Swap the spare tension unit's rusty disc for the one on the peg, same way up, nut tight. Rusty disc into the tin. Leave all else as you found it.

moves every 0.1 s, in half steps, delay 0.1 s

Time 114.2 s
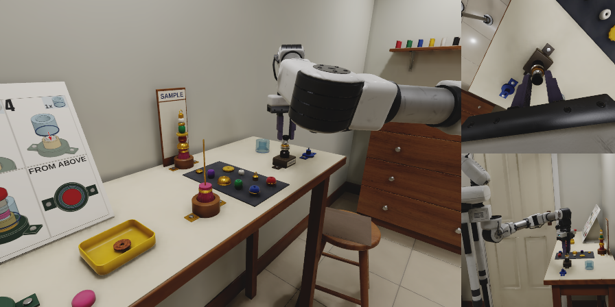C518 R540550433500600500401500484025e533509345

R500500500500420500500e507448490
R498498499499394502500
R500498500500384500500
R499500502500380500500
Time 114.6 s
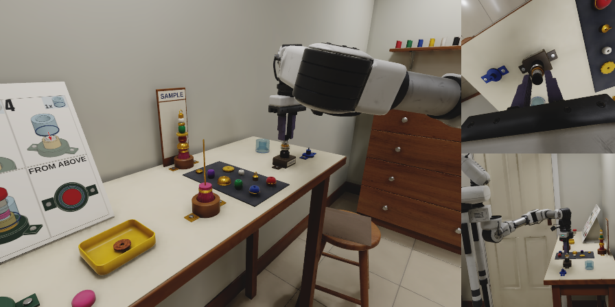C518 R540550433500600500431500428025e535501344

R500500500500380500500
R500500500500380500500
R500498500500378500500
R500498500500378500500
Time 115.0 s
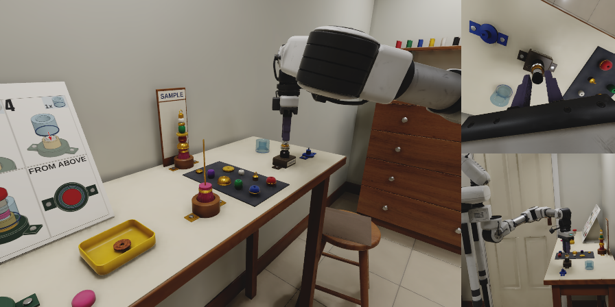C518 R540550433500600500508500400025e536496344

R500500500500380500500e503488500
R500500500502380501500
R500500500502380501500
R500500500500378500500
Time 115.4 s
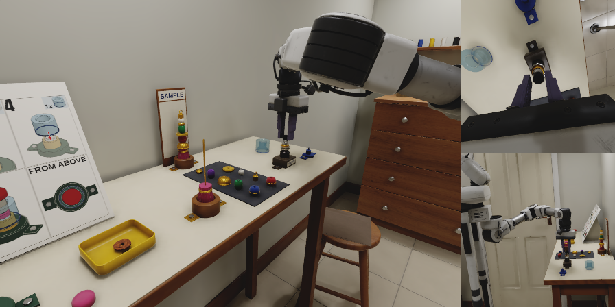C518 R540550433500600500579500439025e537492343

R500500500501378498500
R500500500501380498500
R500498500500380500500e507480500
R500500500500380500500e502494501
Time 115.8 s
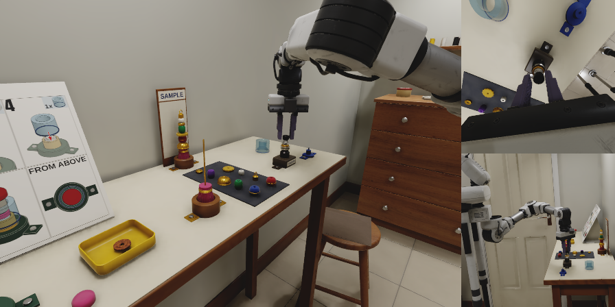C518 R540550433500600500598500518025e539486343

R500500500500378500500e496512499
R500500500500378500500
R500500500500380500500e500502500
R500500500500380500500e500502500
